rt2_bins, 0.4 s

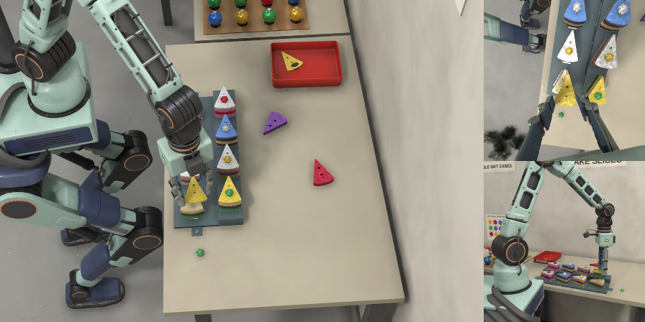R 293 -338 104, 1 -1 -100, 96 28 1, 47. Base. Camera 248 -1153 1365, 11 56 -82, 98 -21 -2

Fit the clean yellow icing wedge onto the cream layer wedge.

0 122 134 113 128 127 115 176 128 128 128
